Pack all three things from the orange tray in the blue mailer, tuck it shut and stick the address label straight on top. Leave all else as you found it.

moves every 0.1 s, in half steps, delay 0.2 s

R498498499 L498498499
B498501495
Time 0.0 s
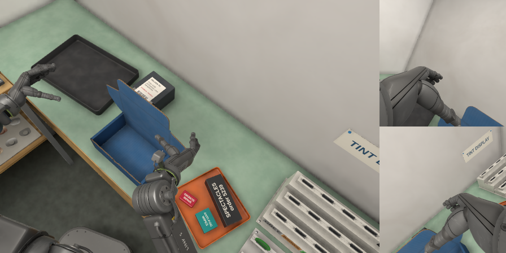C560 R502657333472533590595525520081t513490603i518589604m503590605r489590602l476588586e515677230 L415653371590528534526528408081t513510603i518411604m503411605r489410602l476412586e312663357

B494505481
B489510463
L494498493 B484515446
B481518437
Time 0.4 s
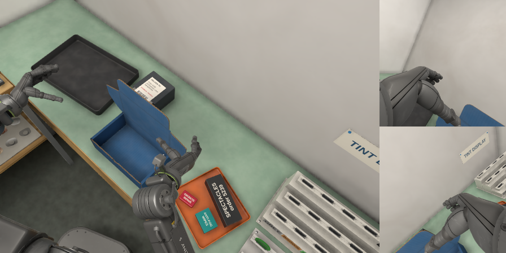C560 R504657328475533591595526517081t513490603i518589604m503590605r489590602l476588586e514677227 L418653370591529531523528407081t513510603i518411604m503411605r489410602l476412586e313663358

L493498496 B480519434
B482517438
B485514448
B490510464
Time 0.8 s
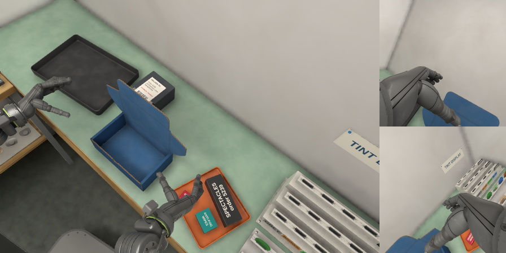C560 R505656301492533594597525500081t513490603i518589604m503590605r489590602l476588586e499678201 L427652357595528515506528404081t513510603i518411604m503411605r489410602l476412586e323663364

B495505483
hold
hold
hold
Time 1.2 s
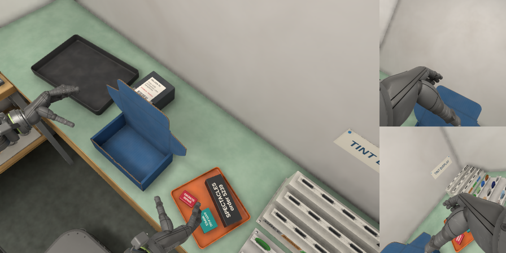C560 R504656289500533594596525491081t513490603i518589604m503590605r489590602l476588586e487677187 L432653351596528506498528404081t513510603i518411604m503411605r489410602l476412586e330663368

hold
hold
hold
hold
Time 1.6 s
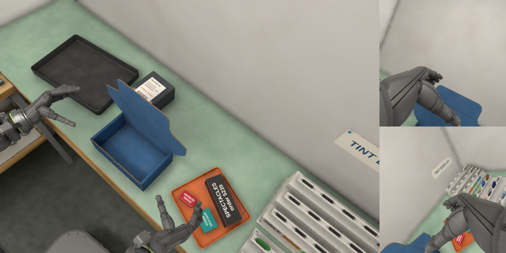C560 R505657289500533594596525491081t513490603i518589604m503590605r489590602l476588586e487677187 L433653351596528506498528404081t513510603i518411604m503411605r489410602l476412586e330663368

hold
hold
hold
hold
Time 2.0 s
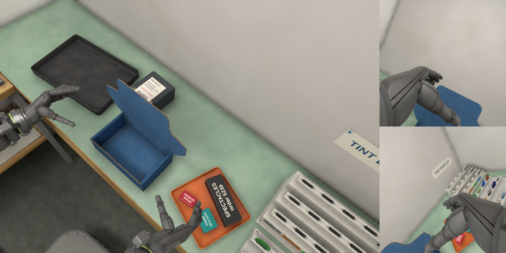C560 R505656289500533594596525491081t513490603i518589604m503590605r489590602l476588586e487677187 L432653352596528506498528404081t513510603i518411604m503411605r489410602l476412586e330663368

R498498499
R504504501498498500500
R516512508496496501500e503504505
R532524515492492502500e505512511
R551540523488486501500e507518519
R567556531484482500500e510524524
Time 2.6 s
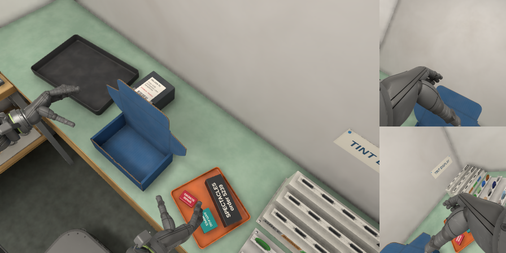C560 R506657289499534594596525492081t513490603i518589604m503590605r489590602l476588586e487677187 L432653351596528506498528404081t513510603i518411604m503411605r489410602l476412586e330663368

R577576539481476498500e511528530
R588596547479472497500e515528537
R591614552476470494500e517530545
R590632558474468488500e519530553
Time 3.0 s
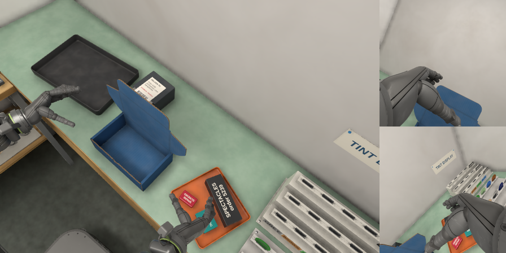C560 R515665294491541591597526498081t513490603i518589604m503590605r489590602l476588586e488681190 L432653351596528506498528404081t513510603i518411604m503411605r489410602l476412586e330663368

R586644559471466482500e521526559
R580650557470466478500e521520563
R572650550469466473500e522514565
R566642542468468471500e521508563
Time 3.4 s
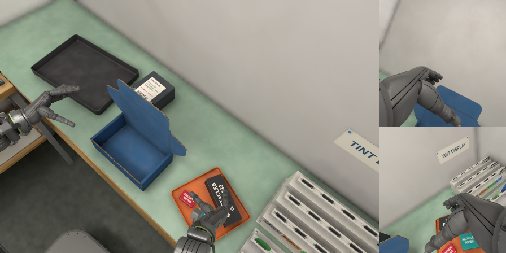C560 R529684302478553582597522512081t513490603i518589604m503590605r489590602l476588586e491685198 L432653351596528507498528404081t513510603i518411604m503411605r489410602l476412586e330663368

R559630533470470468500e519506559
R553612522472474468500e517500553
R546590513474478469500e515496546
R536568506477482473500e511496536
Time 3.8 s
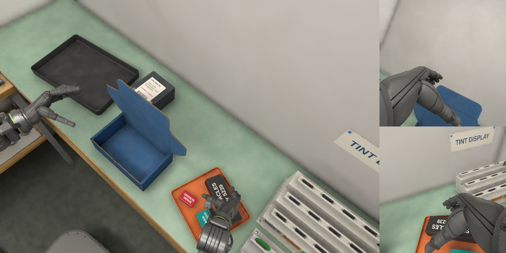C560 R539708310473569567596512527081t513490603i518589604m503590605r489590602l476588586e494687207 L432653351596528507498528404081t513510603i518411604m503411605r489410602l476412586e330663368

R527546502483488480500e509494527
hold
R506510499
hold
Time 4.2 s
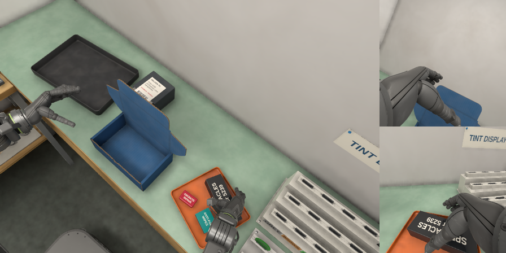C560 R546720311476579556593503536081t513490603i518589604m503590605r489590602l476588586e496686213 L432653351596528506498528404081t513510603i518411604m503411605r489410602l476412586e330663368

hold
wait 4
R494496499
hold
hold
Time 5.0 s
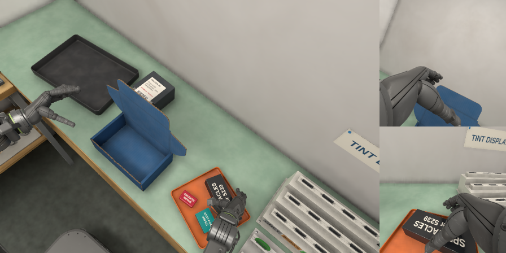C560 R548722311478582553593500538081t513490603i518589604m503590605r489590602l476588586e496686214 L432653351596528506498528404081t513510603i518411604m503411605r489410602l476412586e330663368

hold
hold
R498504499t500501500i500497501m500499500r500495500l500497502
R498512499t500512503i500494502m500497501
R498524499500498498500t500502501i500498501m500498500r500499500l500499501
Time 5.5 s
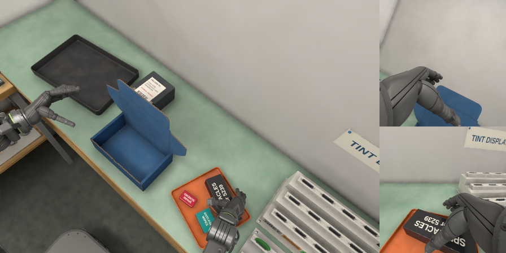C560 R547722311478582553593500538081t513490603i518589604m503590605r489590602l476588586e496686213 L432653351596528506498528404081t513510603i518411604m503411605r489410602l476412586e330663368

R498534499t500508502i500497501r500499500l500499501
R498540500t500520502i500491502m500495500
R498542500t500499500i500501500m500501500r500499500
R500542498t500509501i500497501m500497500
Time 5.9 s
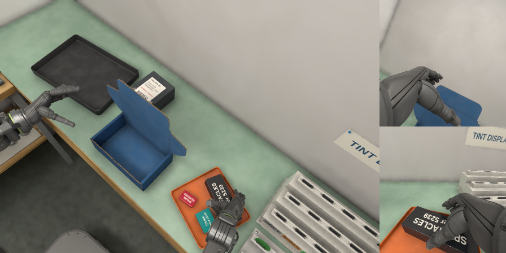C560 R547725311478582553592500538078t513495605i518585606m503587605r489587602l476585587e496687214 L432653351596528506498528404081t513510603i518411604m503411605r489410602l476412586e330663368

R500538498t500487498i500505499m500500499
R498534499m500499500
R498526499t500490498
Rt500496499
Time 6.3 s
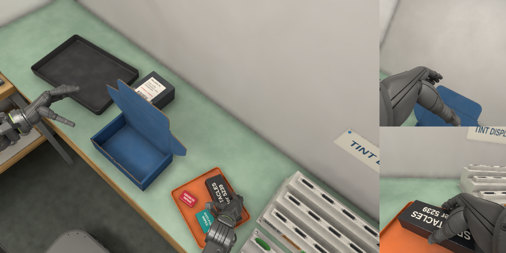C560 R547733311478582553592500539071t513500606i518582606m503585605r490586602l476585588e495689215 L432653351596528506498528404081t513510603i518411604m503411605r489410602l476412586e330663368

R496512499
hold
hold
Rl497497502
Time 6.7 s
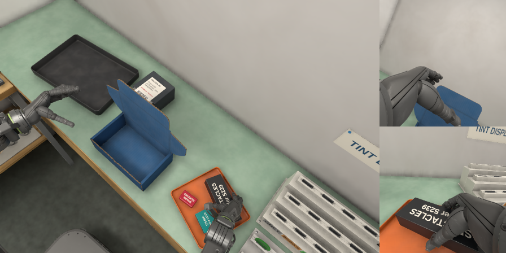C560 R548734311479583552592498539078t513493604i518584606m503585606r490586602l479586586e495691215 L432653351596528506498528404081t513510603i518411604m503411605r489410602l476412586e330663368

hold
Rt500502500m500498500r500498500l497500500
R496508499503500505500t500505500i500499500m500496500r500495500l498501500
Rm500496500
Rt500504500i500499499m500496500r500495500
Rt500504500i500502499m500496500r500495500
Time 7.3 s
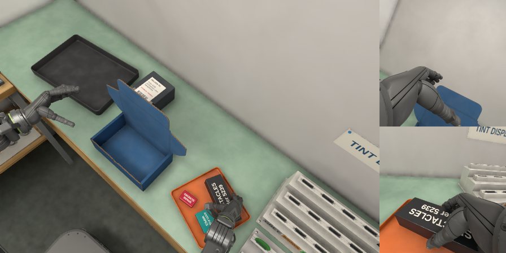C560 R548735311479583552592498539073t513497605i518582606m503583606r490583602l478588586e495691215 L432653351596528506498528404081t513510603i518411604m503411605r489410602l476412586e330663368

Rt500504500i500507498m500495500r500495500l498499501
Rt500504500m500495500r500495500
Rt500504500m500495500r500495500
Rt500499500m500495500r499495500
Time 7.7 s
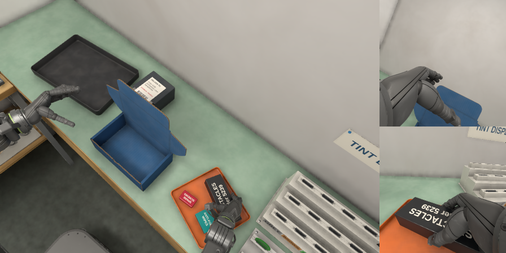C560 R548735311479582553592499539066t513501605i517582606m503577606r490577602l478589585e495691215 L432653351596528506498528404081t513510603i518411604m503411605r489410602l476412586e330663368

Rm500495500r499495500
Rt500502500i500501500m500500499r500502500
Rt500509500i500499500r500503500
R496504499500502502500t500514500i500496501m500499500
R496502499t500514500i500495501m500497500r500501500
R496500501t500514500i500495501m500495500r500498500
R496490501
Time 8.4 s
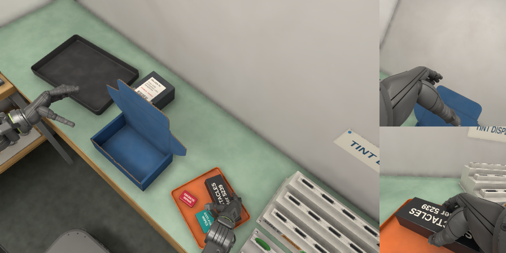C560 R548735311479582553592499539064t513503604i517584606m503574605r490575602l478590584e495691215 L432653351596528506498528404081t513510603i518411604m503411605r489410602l476412586e330663368

R496478499t500512500l499497502
R488462501500500502500
R478448501502498501500m501494499r500498500
R453438503502494500500t498511499l501499500
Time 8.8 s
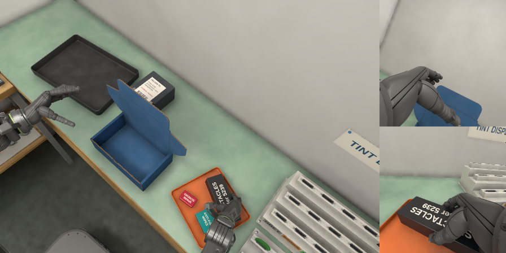C560 R547734311479582552592500539060t514505605i517579607m503575605r490575602l477589585e495691215 L432653352596528506498528404081t513510603i518411604m503411605r489410602l476412586e330663368

R429436505500490500500
R403438507500486500500
R381442510500484500500l501499501
R369446511500482500500t497512500
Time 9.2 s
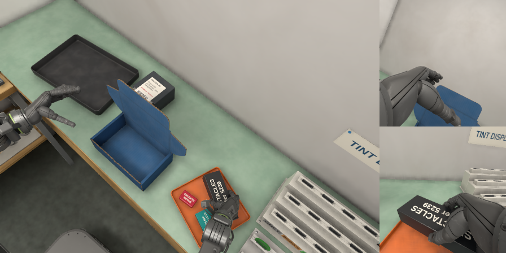C560 R542726311477582552591499541059t514505605i517579607m503574605r489574602l477587586e495687212 L433653351596528506498528404081t513510603i518411604m503411605r489410602l476412586e330663368

R363446511500482502500
R361446511500480502500l500502499
R359446512500480502500
R361450513500480500500l500502499e502490500
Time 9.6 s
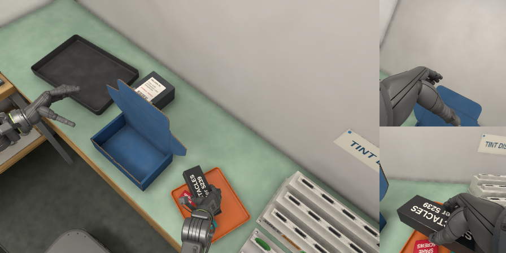C560 R527719313474582550588499547059t513505605i517579607m503574605r489574602l478586587e495683206 L432653351596528506498528404081t513510603i518411604m503411605r489410602l476412586e330663368

R363454519500480500500e505498513
R372462533500480500500
R381472552500480502500
R395484575500480502500
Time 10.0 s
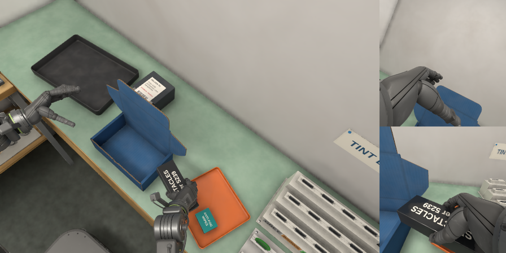C560 R505711314469582548583499555059t512505605i517579607m503575605r489575602l477589585e495681205 L432653351596528506498528404081t513510603i518411604m503411605r489410602l476412586e330663368

R404498595500480502500
R413506610500482500500
R417512617500482500500
R418514619500482500500
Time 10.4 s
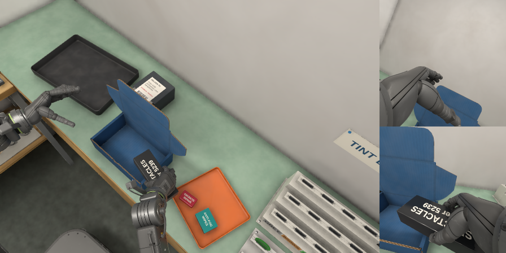C560 R486708324463582544576500565059t512505605i517579607m503575605r489575602l477589585e496688217 L432653351596528507498528404081t513510603i518411604m503411605r489410602l476412586e330663368

R420516618502482500500e474532632
R428518608502484500500
R438520593502486500500
R454522567501490498500
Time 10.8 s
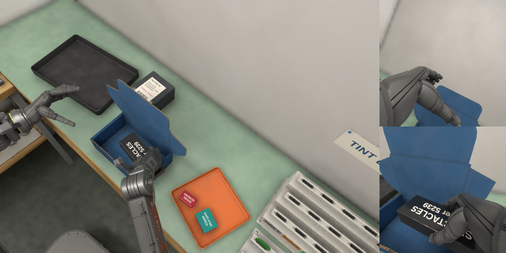C560 R473710343459582539570501572059t512505605i517579607m503575605r489575602l477589585e493696238 L432653352596528507498528404081t513510603i518411604m503411605r489410602l476412586e330663368

R469522543
R483516523502496500500
hold
hold
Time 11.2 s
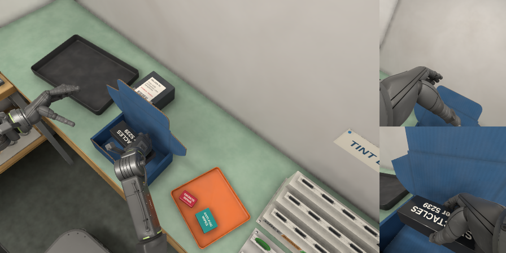C560 R465713355457582537565500576059t512505605i517579607m503575605r489575602l477589585e489699251 L432653352596528506498528404081t513510603i518411604m503411605r489410602l476412586e330662368

R500500498500500500500
hold
hold
hold
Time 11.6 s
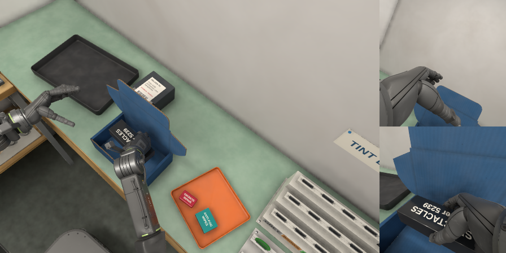C560 R464715357456582537564500577059t512505605i517579607m503575605r489575602l477589585e488700252 L432653352596528506498528404081t513510603i518411604m503411605r489410602l476412586e330663368

hold
R501496496
Rt500511499
hold
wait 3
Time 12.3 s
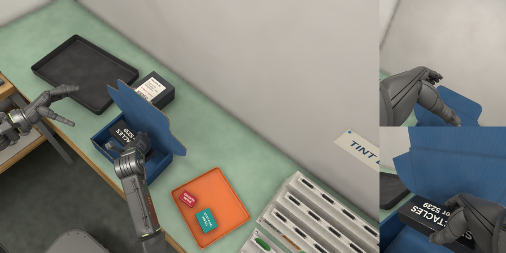C560 R464715357456582537564500577059t512505605i517579607m503575605r489575602l477589585e488699252 L432653352596528506498528404081t513510603i518411604m503411605r489410602l476412586e330663368

R499508496
R499522496500498500500
R501538496500496500500
R501552498
R501562496500494500500
